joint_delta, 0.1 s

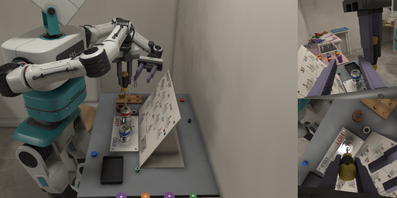R joints 105 -11 -84 85 105 -94 -37, 319 138 257, 0 0 -100, 71 70 0, 32. L joints 75 80 -92 105 -8 63 76, 390 182 267, 0 -99 -13, -100 0 0, 52. Torso joints 381. Base. Camera 723 -858 840, -23 81 -53, 96 29 3

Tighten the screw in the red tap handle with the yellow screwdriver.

R483500516506480484218468 B500500500
